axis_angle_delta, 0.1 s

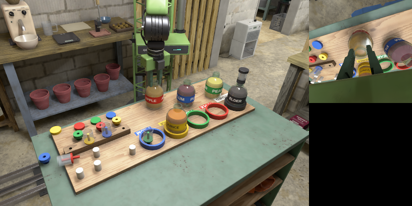R 773 -59 121, -1 -1 -100, -47 88 0, 32. Base. Camera 1640 -140 638, -81 8 -58, 8 100 2

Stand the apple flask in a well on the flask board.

position: 0.0 0.1 3.1; rotation: -0.41 -0.88 0.25 0.2; gripper: 0.0
base: 0.0 0.0 0.0
